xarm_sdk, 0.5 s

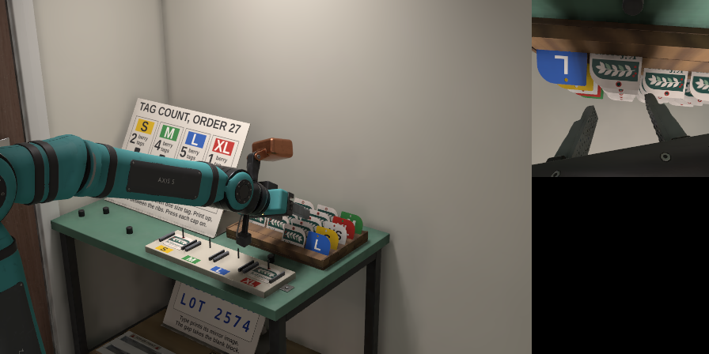R 691 75 87, 84 9 -54, -27 92 -28, 61. Camera -355 -1072 786, 60 71 -37, 76 -65 -2
arm.set_servo_cartesian([691.4, 75.2, 86.7, -152.9, 52.7, -141.2])
arm.set_gripper_position(468)

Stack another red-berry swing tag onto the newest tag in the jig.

arm.set_servo_cartesian([687.4, 76.6, 59.0, -152.8, 52.7, -141.2])
